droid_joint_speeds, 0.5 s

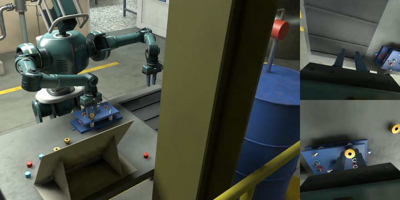R joints 98 18 -105 114 -89 76 -92, 348 -19 88, 1 -1 -100, 10 -99 1, 30. L joints 127 83 -121 118 -83 93 34, 358 382 169, -1 0 -100, -1 -100 0, 30. Torso joints 413. Base. Camera 1640 -743 1041, -65 57 -50, 63 77 6

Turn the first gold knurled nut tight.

[0.05, -0.01, -0.03, 0.00, 0.03, -0.02, 2.22, 0.77, 0.01, 0.00, 0.01, 0.00, 0.01, 0.02, 0.00, 0.73, -0.006, 0.000, 0.000, 0.000]
